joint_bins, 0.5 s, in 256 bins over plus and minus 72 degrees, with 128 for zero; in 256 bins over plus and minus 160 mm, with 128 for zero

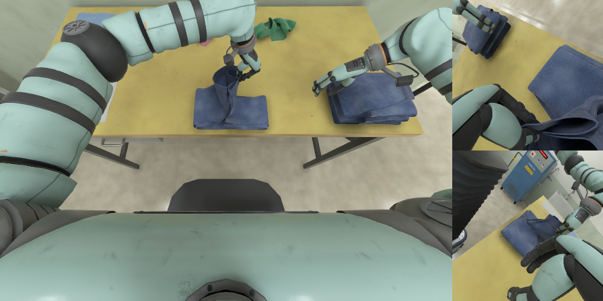R joints 41 74 -30 93 145 -92 -44, 458 -317 925, 0 8 -100, 0 100 8, 32, tips 13 17 104, 18 62 106, 3 62 106. L joints 90 22 -70 74 106 -85 3, 524 -54 918, 13 36 -92, -5 93 35, 0, tips 9 -29 104, 18 -36 103, 3 -40 105. Torso joints 231. Base. Head 0 63. Camera 126 -2 1326, 32 0 -95, 0 -100 0

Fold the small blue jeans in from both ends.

127 129 129 126 130 126 126 101 128 128 128 128 128 128 128 128 128 125 109 125 106 119 135 122 0 128 128 128 128 128 128 128 128 128 128 128 128 128 128 128
